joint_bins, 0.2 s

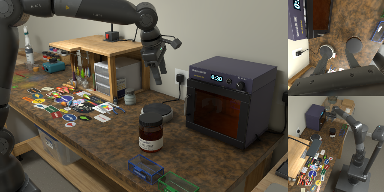R joints 0 14 -39 90 21 65 21, 565 -276 1150, 31 -1 -95, -86 -43 -28, 57. Camera -133 -906 1462, 64 66 -38, 71 -70 -2

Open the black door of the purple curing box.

135 128 136 131 132 119 82 120
